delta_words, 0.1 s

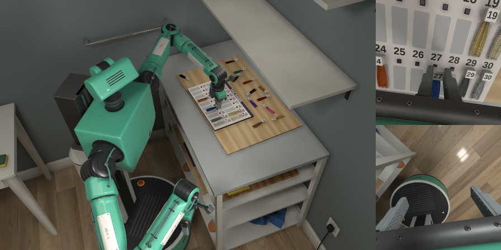R -81 1285 670, 1 100 -1, -29 -1 -96, 110. L 71 1330 1368, -1 100 -1, 38 -1 -92, 17. Base. Camera 1389, -5 73 68, 100 7 0

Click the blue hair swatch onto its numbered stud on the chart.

R right 0 L left 4 down 4 away 6 tipaway 0 close 17 B500500500
